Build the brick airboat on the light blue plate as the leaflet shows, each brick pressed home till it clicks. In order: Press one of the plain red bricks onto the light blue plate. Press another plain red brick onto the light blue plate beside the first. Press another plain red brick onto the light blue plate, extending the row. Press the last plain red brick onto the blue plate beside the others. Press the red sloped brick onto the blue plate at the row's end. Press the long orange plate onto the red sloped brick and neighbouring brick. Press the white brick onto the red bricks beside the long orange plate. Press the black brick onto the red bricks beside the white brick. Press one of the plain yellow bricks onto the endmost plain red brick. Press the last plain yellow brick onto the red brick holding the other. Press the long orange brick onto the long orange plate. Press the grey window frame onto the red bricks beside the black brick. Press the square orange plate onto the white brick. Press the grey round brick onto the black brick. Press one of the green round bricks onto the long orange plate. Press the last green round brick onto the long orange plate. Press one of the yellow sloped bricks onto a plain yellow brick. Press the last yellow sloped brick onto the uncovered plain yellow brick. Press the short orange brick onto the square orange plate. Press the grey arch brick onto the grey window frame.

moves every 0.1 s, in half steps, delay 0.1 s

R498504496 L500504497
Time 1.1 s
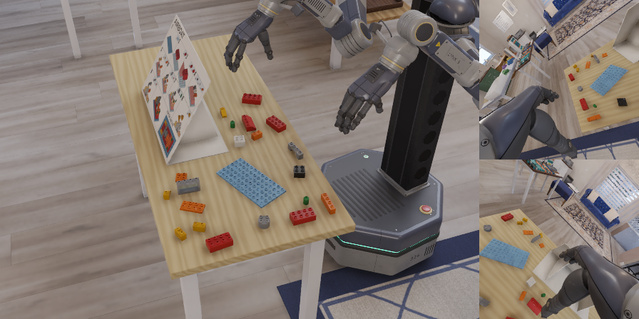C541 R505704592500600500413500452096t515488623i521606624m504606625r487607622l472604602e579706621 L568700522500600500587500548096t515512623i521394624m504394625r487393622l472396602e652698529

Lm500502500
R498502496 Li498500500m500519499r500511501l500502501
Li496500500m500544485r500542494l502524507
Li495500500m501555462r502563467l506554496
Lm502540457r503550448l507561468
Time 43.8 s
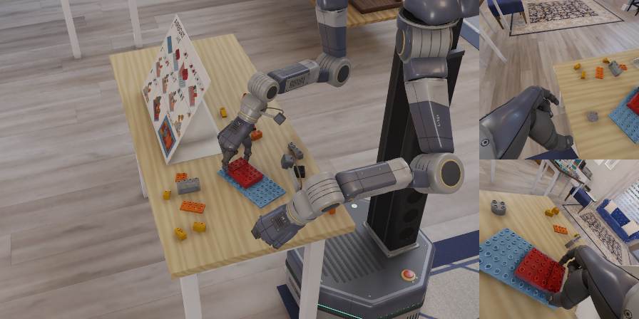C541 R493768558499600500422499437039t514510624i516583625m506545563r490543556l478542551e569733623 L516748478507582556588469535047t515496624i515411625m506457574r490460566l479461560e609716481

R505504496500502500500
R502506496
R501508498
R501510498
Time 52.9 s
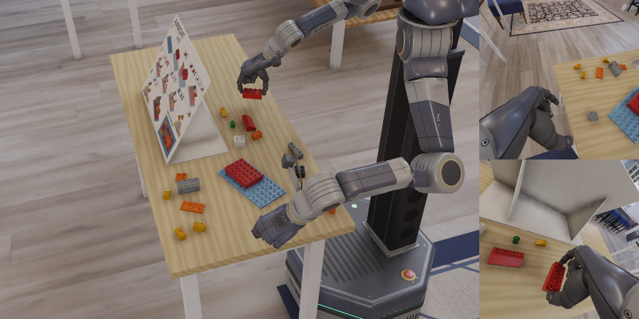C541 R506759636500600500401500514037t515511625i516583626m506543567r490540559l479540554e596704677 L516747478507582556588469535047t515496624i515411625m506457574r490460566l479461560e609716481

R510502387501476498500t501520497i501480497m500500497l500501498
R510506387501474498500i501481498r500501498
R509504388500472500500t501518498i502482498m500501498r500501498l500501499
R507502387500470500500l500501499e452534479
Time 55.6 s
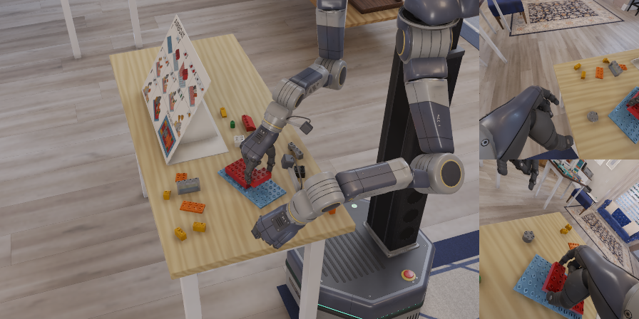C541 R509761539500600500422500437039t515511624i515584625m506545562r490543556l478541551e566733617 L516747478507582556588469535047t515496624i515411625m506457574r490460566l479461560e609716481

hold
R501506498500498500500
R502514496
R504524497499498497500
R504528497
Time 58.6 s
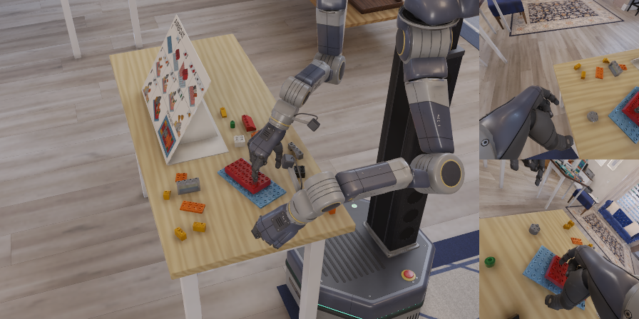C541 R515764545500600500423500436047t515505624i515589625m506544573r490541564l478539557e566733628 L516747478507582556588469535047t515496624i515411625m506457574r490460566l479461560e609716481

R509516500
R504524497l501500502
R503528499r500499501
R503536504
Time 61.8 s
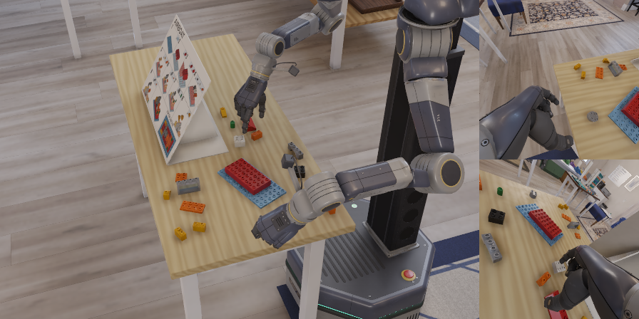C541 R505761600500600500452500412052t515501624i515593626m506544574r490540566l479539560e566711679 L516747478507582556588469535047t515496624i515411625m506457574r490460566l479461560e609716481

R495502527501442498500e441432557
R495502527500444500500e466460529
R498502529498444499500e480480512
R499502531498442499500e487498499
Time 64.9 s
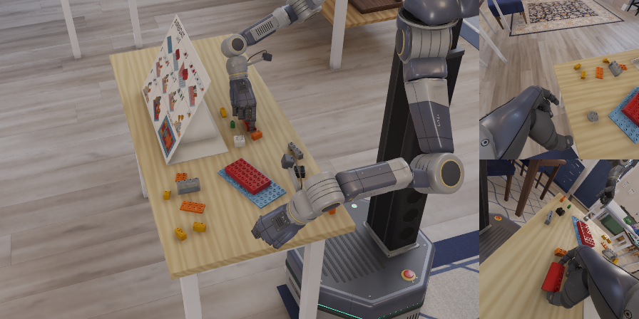C541 R502769613499600500525500403037t515512624i516584626m506544569r490540561l479540555e551706683 L516747478507582556588469535047t515496624i515411625m506457574r490460566l479461560e609717481

R505452475501528498500t502524496i502476496m500500497l500500498
R509460459500548500500t502521497i502479498m500500497r500501497l500500498
R512478449500556500500t501519498i501482498m500500497l500501498
R511492447503558499500t501517498i501483498m500500497
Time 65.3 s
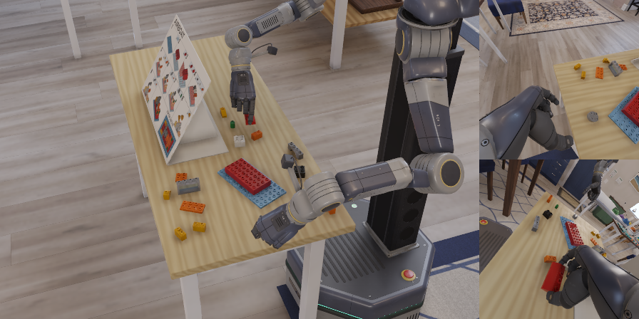C541 R502760607500600500500500400038t515511624i515584626m506544565r490541558l479540553e557708682 L516747478507582556588469535047t515496624i515411625m506457574r490460566l479461560e609717481

R511500447503558499500t501516498i501484498m500501498r499501499l500501499
R510504448500560500500l500501499
R510504448500560500500t500517498i501483499
R512502445500558500500r500501499
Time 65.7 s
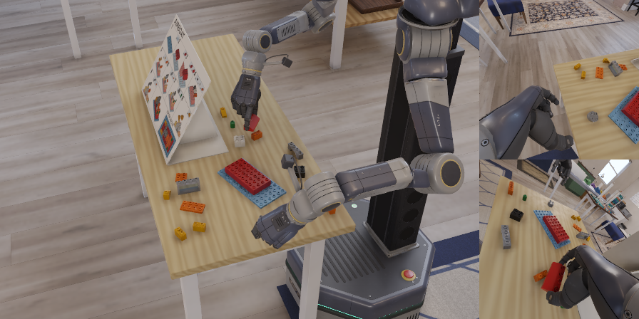C541 R504760598500600500462500407038t515511624i515584625m506545563r490542557l478541552e564715676 L516748478507582556588469535047t515496624i515411625m506457574r490460566l479461560e609717481

R514502437502558501500
R514502428502554501500t501518498i502481498r500501499
R515502410502534501500t501519498i502480498
R518504396t501520498i502479498
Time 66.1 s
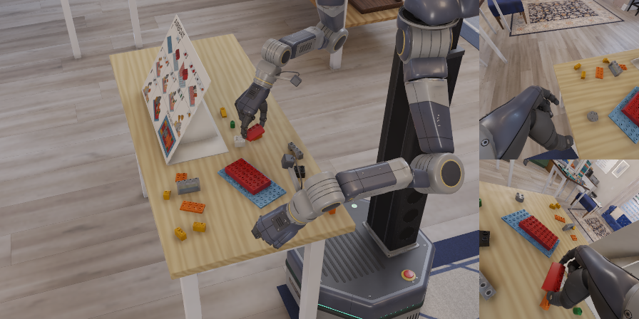C541 R506759582500600500425500434038t515511624i515584625m506545563r490543556l478542551e570728655 L516747478507582556588469535047t515496624i515411625m506457574r490460566l479461560e609717481

R519504390
R519502390500500500500
R519502390
R519502390
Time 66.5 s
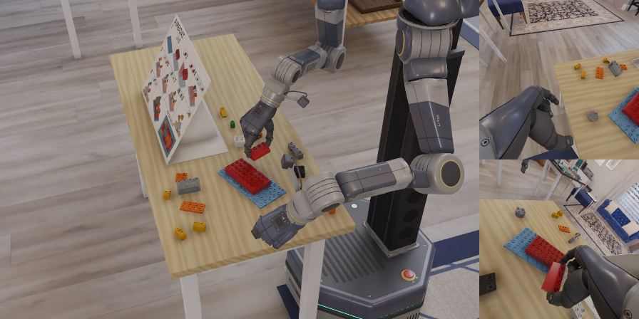C541 R510759559500600500423500436038t515511625i515584625m506545563r490543556l478542551e567733633 L516748478507582556588469535047t515496624i515411625m506457574r490460566l479461560e609717481

R517502395t502521497
R515504406
R513514427
R511520451
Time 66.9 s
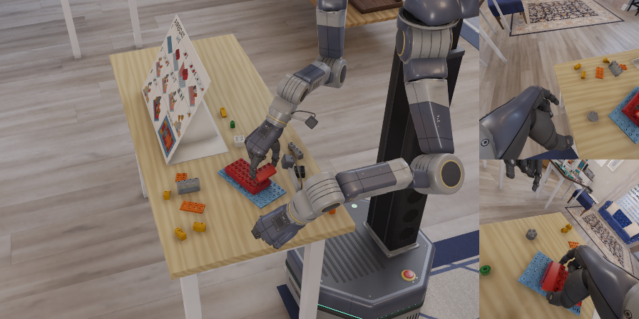C541 R513760537500600501423501436038t515511625i515584625m506545563r490543556l478542551e567733616 L516748478507582556588469535047t515496624i515411625m506457574r490460566l479461560e609717481

R506514476
hold
hold
hold
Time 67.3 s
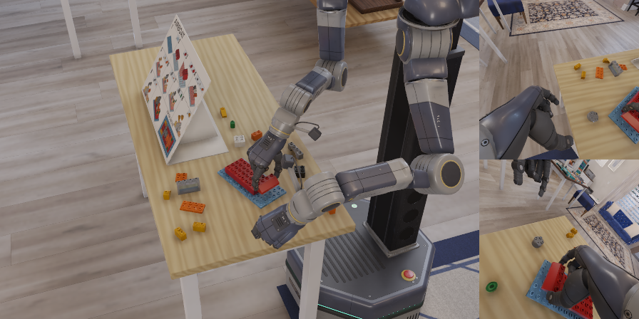C541 R514762533500600500423500436038t515511625i515584625m506545563r490543556l478542551e567733614 L516747478507582556588469535047t515496624i515411625m506457574r490460566l479461560e609717481

R501514498
R503526499
R502530501
R501526498
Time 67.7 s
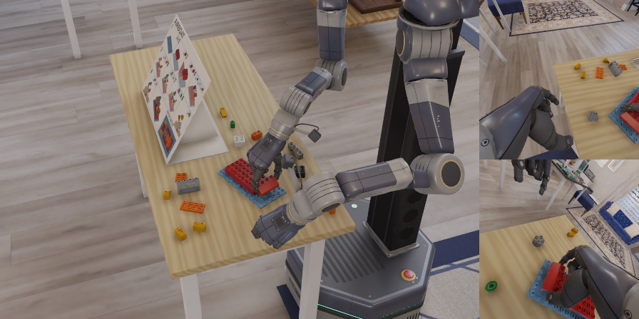C541 R514765533500600500423500436038t515511625i515584625m506545563r490543556l478542551e567733616 L516748478507582556588469535047t515496624i515411625m506457574r490460566l479461560e609717481

R501518498499500497500
R501512498
R500508500500500500500
R499506502
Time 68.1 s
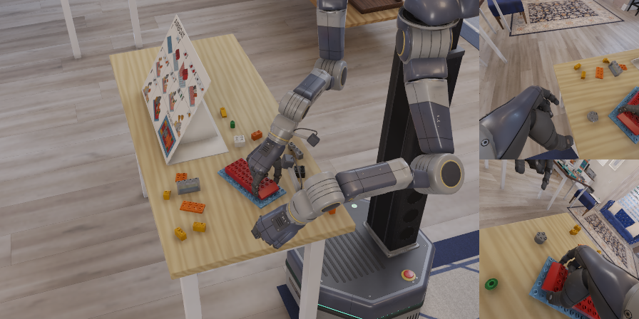C541 R513768533501600500423501436038t515511625i515584625m506545563r490543556l478542551e566733616 L516747478507582556588469535047t515496624i515411625m506457574r490460566l479461560e609717481

R502506501
R503508499
R504508497
R502510496
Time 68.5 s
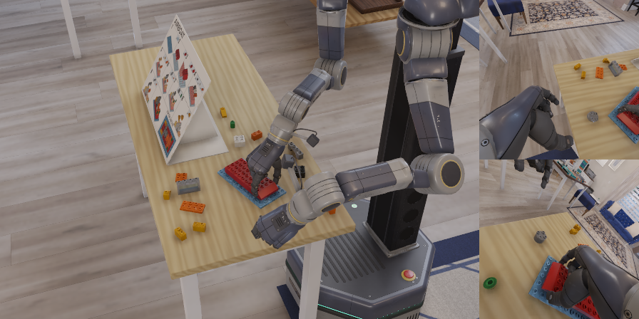C541 R513768534501600500423500436038t515512624i515584625m506545563r490543556l478542551e567733617 L516747478507582556588469535047t515496624i515411625m506457574r490460566l479461560e609717481

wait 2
R504508497t501515498i502484499
R504506497t500505500i500495500
R503504499t500499500i500501500
R503502499t500498500i500502500
Rt500497500i500503500
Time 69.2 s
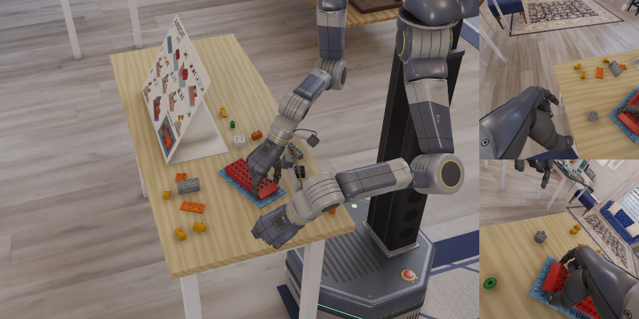C541 R513768534501600500423501436041t515510624i515586625m506545563r490543556l478542551e566733617 L516748478507582556588469535047t515496624i515411625m506457574r490460566l479461560e609717481

R502498496t500496500i500503500
R504482497i500503500e507500516
R506468501t500497500i500501500m500499505r500498503l500499501
R520478513m500498507r500498506l500498505
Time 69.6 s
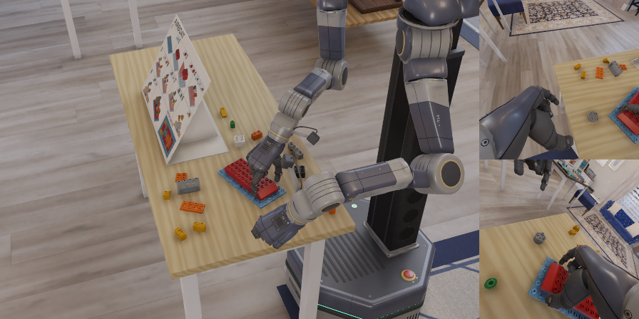C541 R514764534501600500423500436046t515506624i515590625m506545564r490542556l478541551e568733616 L516747478507582556588469535047t515496624i515411625m506457574r490460566l479461560e609716481

R534494525m500498508r500498506l500499504
R536504529m500500506r500500503l500499503
R530508524502500501500r500500502l501498503
R518510512m500501502r500500502l501499503
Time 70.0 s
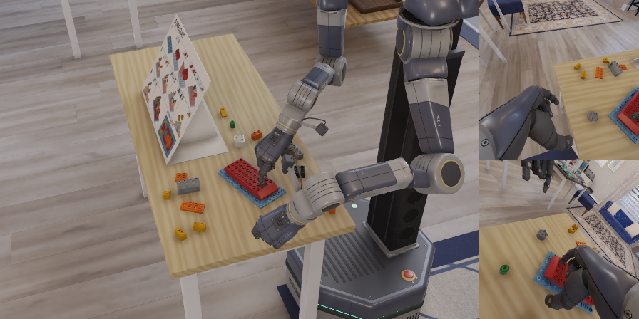C541 R520764540500600500423500436046t515505624i515589625m506543573r490540562l478539556e567733624 L516747478507582556588469535047t515496624i515411625m506457574r490460566l479461560e609716481

R508512502500500500500r500500502
R504520497m500500501r500500502l500500502
R504526497r500500502
R502532501i501501500l500500501
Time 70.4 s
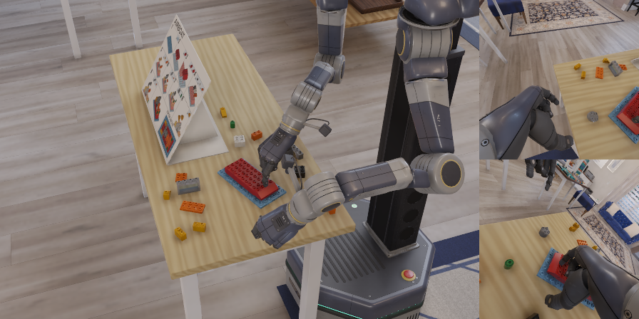C541 R521765540499600498423498436046t515505624i514588625m506544574r490540565l478538559e567733626 L516747478507582556588469535047t515496624i515411625m506457574r490460566l479461560e609716481

R503538504
R503536504
Ri502501501
R503520504i503502501
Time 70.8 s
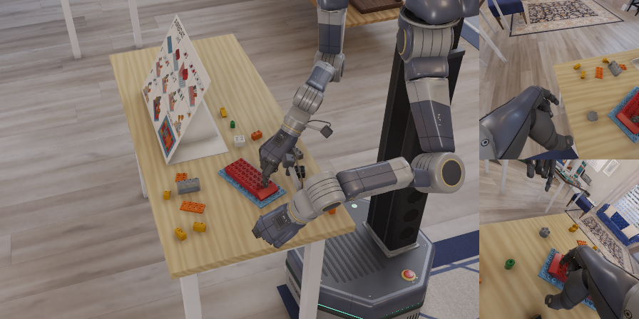C541 R521766540497600496423496436046t515505624i513588625m506544574r490540566l478539559e566733628 L517747478507582556588469535047t515496624i515411625m506457574r490460566l479461560e609716481

R502510505
R501502503i503501501
R502494501
R503492499
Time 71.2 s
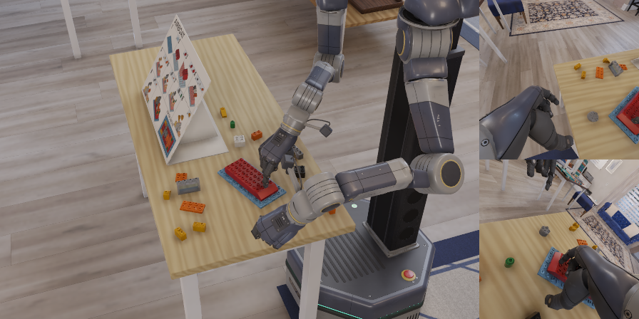C541 R521765541499600499423499436047t515505624i517591626m506544574r490540566l478539559e567733627 L516748478507582556588469535047t515496624i515411625m506457574r490460566l479461560e609716481

R502492496i500499500
R502496496i498499500
hold
hold
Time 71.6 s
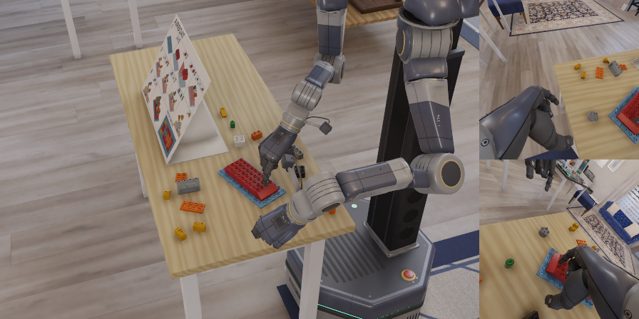C541 R521764541500600500423500436047t515505624i515590626m506544574r490540566l478539559e567733626 L516747478507582556588469535047t515496624i515411625m506457574r490460566l479461560e609716481

R501490498
R503478499
R503484499
hold
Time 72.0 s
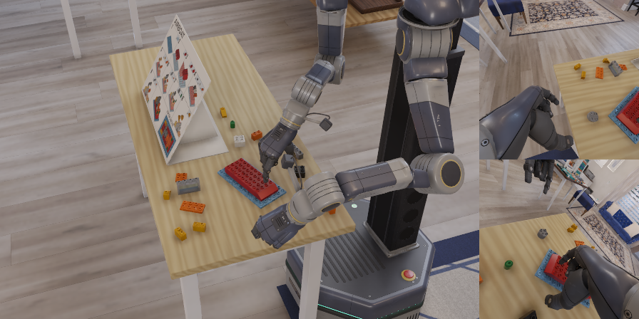C541 R521760541500600500423500436047t515505624i515589626m506544574r490540566l478539559e567733625 L516747478507582556588469535047t515496624i515411625m506457574r490460566l479461560e609716481

R502502496
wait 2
Rt500498500i500502500
Rt500493501i500508500
Rt500487500i500513499
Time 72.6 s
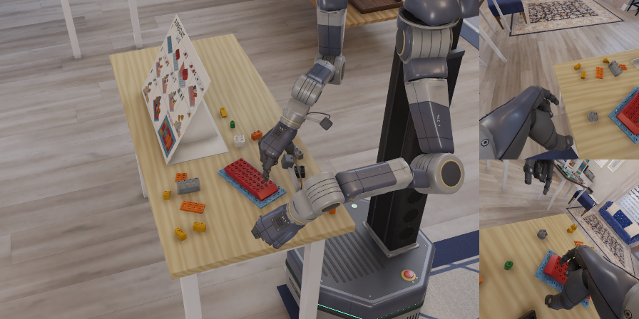C541 R521760541500600500423500436049t515503625i515591626m506544574r490540566l478539559e567733625 L516747478507582556588469535047t515496624i515411625m506457574r490460566l479461560e609716481

Rt500486499i500513498
hold
hold
hold
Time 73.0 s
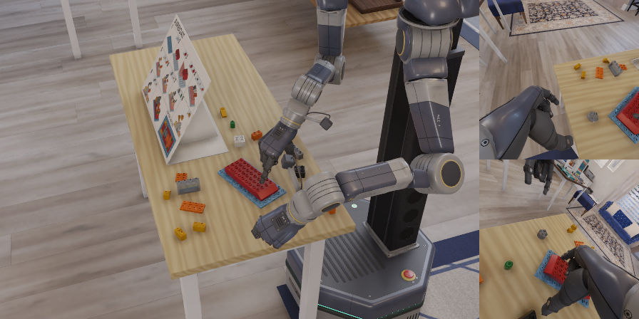C541 R521760541500600500423500436070t515489623i515604624m506544574r490540566l478539559e567733625 L516747478507582556588469535047t515496624i515411625m506457574r490460566l479461560e609716481

hold
R484490491500498500500t500507501i500497501
R465480485500494500500t500515501i500488501
R437486477500486500500t500515499i500488501
